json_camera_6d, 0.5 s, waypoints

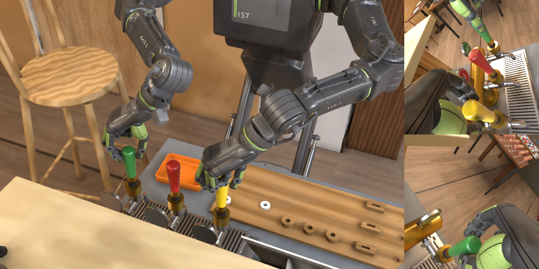R -159 42 1089, 2 76 65, -100 1 1, 26, tips 15 26 124, 24 67 125, 6 68 125, -10 40 66, -21 39 59. L 40 100 1019, 2 75 66, 100 -2 0, 28, tips 15 -24 124, 23 -68 125, 6 -67 125, -10 -40 66, -21 -39 60. Base. Camera 985, -2 -76 -65
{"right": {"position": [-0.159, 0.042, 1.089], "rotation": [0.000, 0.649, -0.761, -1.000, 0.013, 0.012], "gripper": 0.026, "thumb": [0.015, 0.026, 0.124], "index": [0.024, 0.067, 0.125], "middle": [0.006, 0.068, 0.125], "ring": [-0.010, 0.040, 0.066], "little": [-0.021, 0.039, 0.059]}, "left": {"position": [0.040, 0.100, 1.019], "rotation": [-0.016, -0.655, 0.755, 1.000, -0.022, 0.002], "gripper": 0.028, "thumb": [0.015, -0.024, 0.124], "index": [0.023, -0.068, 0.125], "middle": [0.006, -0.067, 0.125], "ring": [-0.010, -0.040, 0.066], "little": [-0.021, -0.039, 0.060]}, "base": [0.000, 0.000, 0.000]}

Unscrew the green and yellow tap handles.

{"right": {"position": [-0.160, 0.043, 1.088], "rotation": [0.330, 0.611, -0.719, -0.944, 0.226, -0.240], "gripper": 0.007, "thumb": [0.018, 0.058, 0.112], "index": [0.022, 0.050, 0.120], "middle": [0.005, 0.052, 0.119], "ring": [-0.010, 0.040, 0.060], "little": [-0.020, 0.040, 0.055]}, "left": {"position": [0.041, 0.101, 1.020], "rotation": [-0.344, -0.612, 0.713, 0.939, -0.241, 0.247], "gripper": 0.008, "thumb": [0.016, -0.040, 0.120], "index": [0.023, -0.060, 0.123], "middle": [0.006, -0.059, 0.123], "ring": [-0.010, -0.040, 0.063], "little": [-0.020, -0.039, 0.057]}, "base": [0.000, 0.000, 0.000]}
